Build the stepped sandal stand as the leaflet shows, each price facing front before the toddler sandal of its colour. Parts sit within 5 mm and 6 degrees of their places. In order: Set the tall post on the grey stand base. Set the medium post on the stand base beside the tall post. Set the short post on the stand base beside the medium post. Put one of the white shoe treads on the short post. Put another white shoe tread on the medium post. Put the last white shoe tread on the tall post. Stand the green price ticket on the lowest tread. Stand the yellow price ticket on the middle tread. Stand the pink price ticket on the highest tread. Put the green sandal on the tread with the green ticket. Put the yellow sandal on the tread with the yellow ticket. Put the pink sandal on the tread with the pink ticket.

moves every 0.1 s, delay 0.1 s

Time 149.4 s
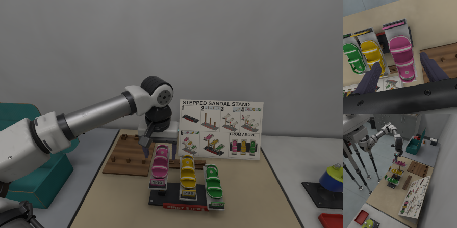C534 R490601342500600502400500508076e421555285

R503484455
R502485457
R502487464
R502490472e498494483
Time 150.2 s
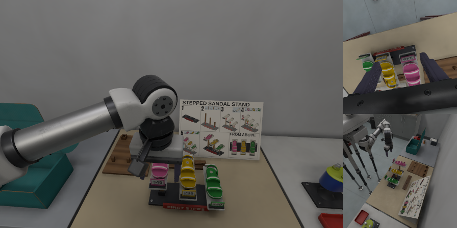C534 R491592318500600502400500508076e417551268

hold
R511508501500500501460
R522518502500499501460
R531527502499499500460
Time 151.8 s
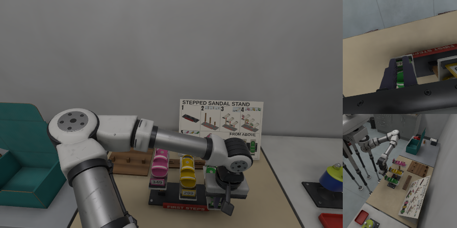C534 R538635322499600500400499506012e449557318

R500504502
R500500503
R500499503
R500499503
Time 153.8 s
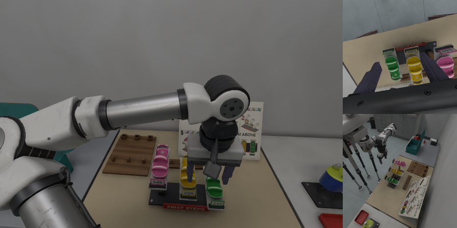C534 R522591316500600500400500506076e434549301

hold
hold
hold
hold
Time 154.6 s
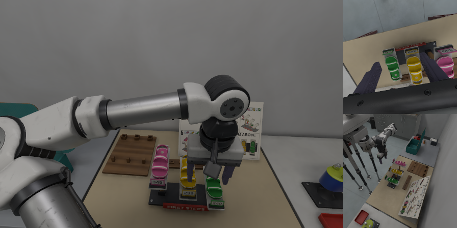C534 R522591316499600500400499506076e434549301

hold
hold
hold
hold
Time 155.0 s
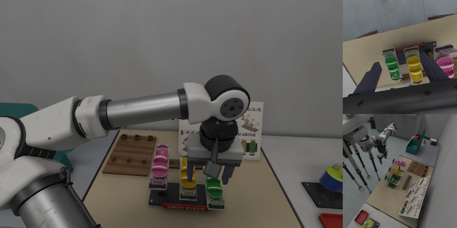C534 R522591316499600500400499506076e434549301

hold
hold
hold
hold
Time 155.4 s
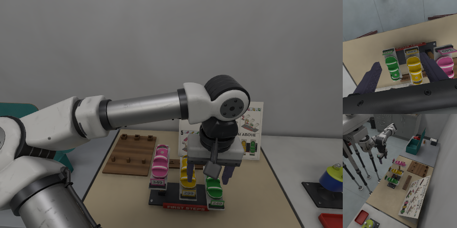C534 R522591316499600500400499506076e434549301

done
